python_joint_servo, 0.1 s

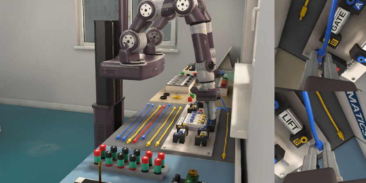R joints 6 31 39 97 -62 5 -13, 438 -245 146, 18 -10 -98, 91 -36 20, 12. L joints 17 30 38 101 -69 2 -22, 408 300 145, 16 8 -98, -95 -27 -17, 12. Torso joints 838. Base. Camera 519 -1537 559, -30 92 -23, 95 31 0
right.servo_j([0.100, 0.540, 0.677, 1.692, -1.081, 0.095, -0.224])
right.gripper.move(0.012)
left.servo_j([0.292, 0.530, 0.659, 1.765, -1.199, 0.030, -0.383])
left.gripper.move(0.012)
torso.move(0.838)
base.move(0.000, 0.000, 0.000)

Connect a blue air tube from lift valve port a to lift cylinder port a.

right.servo_j([0.198, 0.541, 0.596, 1.827, -1.071, -0.082, -0.248])
right.gripper.move(0.000)
left.servo_j([0.338, 0.536, 0.577, 1.922, -1.183, -0.145, -0.389])
left.gripper.move(0.000)
